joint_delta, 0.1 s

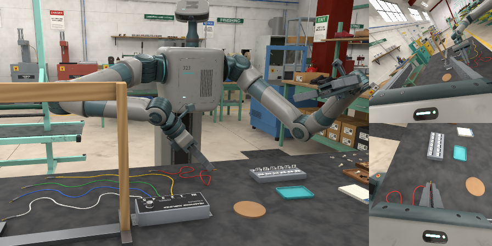R joints 72 56 -82 114 -81 51 -33, 554 -142 59, 8 65 -75, 99 -12 0, 6. L joints 46 25 -3 94 -78 79 -64, 681 155 318, 23 -97 -7, -89 -18 -42, 128. Torso joints 639. Camera 1429 -586 439, -90 36 -23, 37 93 2

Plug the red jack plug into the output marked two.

R495540492551383447679494
